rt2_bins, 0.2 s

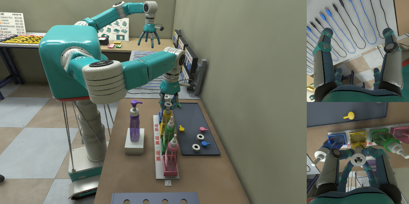R 378 -431 186, 0 0 -100, -92 -38 0, 26, tips 0 -20 122, 21 0 123, 0 20 122, -19 0 121. L 463 139 293, 0 0 -100, 0 -100 0, 126, tips 0 73 123, 73 0 123, 0 -73 123, -73 0 123. Base. Camera 118 -954 602, 28 77 -57, 95 -31 5

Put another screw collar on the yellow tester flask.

0 128 128 118 128 128 130 233 128 128 128 128 128 128 128 128 128 128 128 128 128 128 128 128 128 128 0 128 128 128 128 128 128 128 128 128 128 128 128 128 128 128
